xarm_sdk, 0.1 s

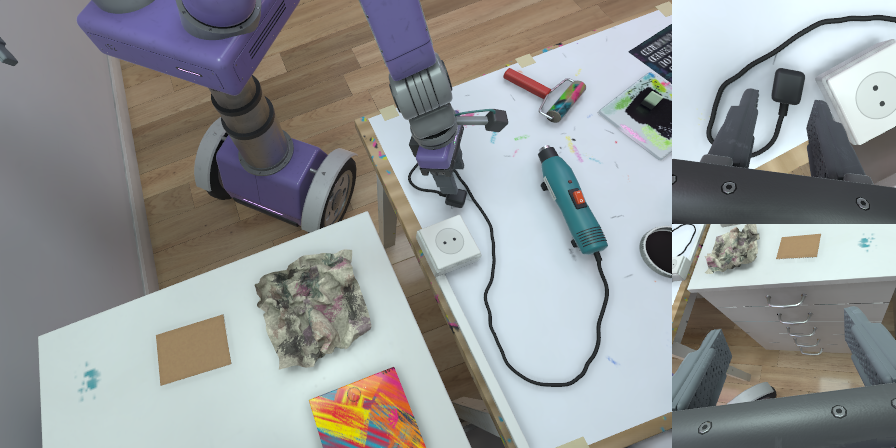R 384 -45 352, 35 74 -57, 85 -51 -13, 94. L 146 637 101, -3 34 -94, 99 11 0, 42. Camera 515 661 740, -29 -26 -92, -42 90 -12
right.set_servo_cartesian([384.1, -45.0, 352.4, -166.9, -54.1, 48.7])
right.set_gripper_position(850)
left.set_servo_cartesian([146.0, 637.2, 101.2, 179.8, -19.7, 96.5])
left.set_gripper_position(379)

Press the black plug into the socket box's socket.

right.set_servo_cartesian([384.1, -44.6, 352.4, -166.9, -54.1, 48.7])
left.set_servo_cartesian([147.2, 639.0, 95.2, 179.8, -19.7, 96.4])
